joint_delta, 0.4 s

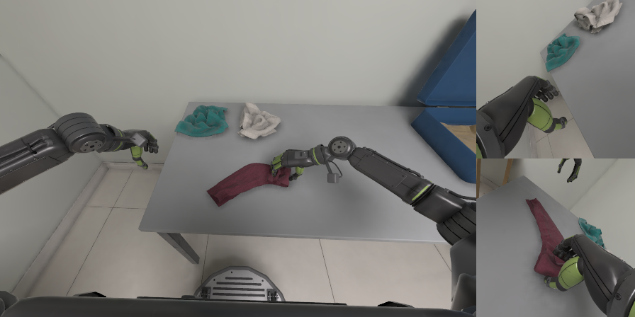R joints 50 50 -64 91 104 -51 -56, 478 -158 785, 4 19 -98, 23 95 19, 49, tips 15 14 124, 21 78 125, 4 78 125, -12 78 122, -27 82 110. L joints 61 74 -63 121 57 -66 45, 459 302 899, 0 0 -100, -100 9 0, 51, tips 15 -14 124, 21 -80 125, 4 -80 125, -13 -80 122, -28 -83 110. Torso joints 367. Base. Head 1 50. Camera 99 2 1331, 64 2 -77, 3 -100 0

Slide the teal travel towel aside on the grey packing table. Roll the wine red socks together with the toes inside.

R481506518494530506464489t500506500i500495500m500495500r500495500l500507499 L500500500500500500500501t500500500i500501500m500500500r500500500l500500500 B500500500
